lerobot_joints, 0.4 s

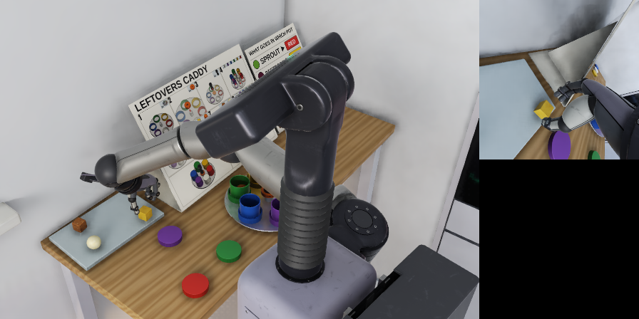R joints 107 2 39 60 -80 -78 123, 610 -94 59, 0 0 -100, 29 -96 0, 44, tips 12 11 104, 20 67 105, 5 68 105, -8 34 55. Torso joints 745. Base. Camera -259 413 950, 57 -55 -61, -69 -72 0
{"j1.pos": 107.4, "j2.pos": 1.9, "j3.pos": 39.1, "j4.pos": 59.8, "j5.pos": -79.5, "j6.pos": -78.0, "j7.pos": 123.0, "grip.pos": 55, "thumb_x.pos": 12.3, "thumb_y.pos": 10.8, "thumb_z.pos": 104.2, "index_x.pos": 20.4, "index_y.pos": 67.0, "index_z.pos": 105.0, "middle_x.pos": 5.0, "middle_y.pos": 68.2, "middle_z.pos": 104.8, "ring_x.pos": -8.2, "ring_y.pos": 33.9, "ring_z.pos": 55.1, "t1.pos": 744.5, "forward.pos": 0.0, "left.pos": 0.0, "turn_left.pos": 0.0}

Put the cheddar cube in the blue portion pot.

{"j1.pos": 105.0, "j2.pos": 1.3, "j3.pos": 37.9, "j4.pos": 59.0, "j5.pos": -80.0, "j6.pos": -76.1, "j7.pos": 124.1, "grip.pos": 43, "thumb_x.pos": 12.3, "thumb_y.pos": 15.2, "thumb_z.pos": 104.2, "index_x.pos": 20.3, "index_y.pos": 63.9, "index_z.pos": 105.0, "middle_x.pos": 5.0, "middle_y.pos": 64.2, "middle_z.pos": 104.8, "ring_x.pos": -8.2, "ring_y.pos": 33.9, "ring_z.pos": 54.9, "t1.pos": 744.5, "forward.pos": 0.0, "left.pos": 0.0, "turn_left.pos": 0.0}
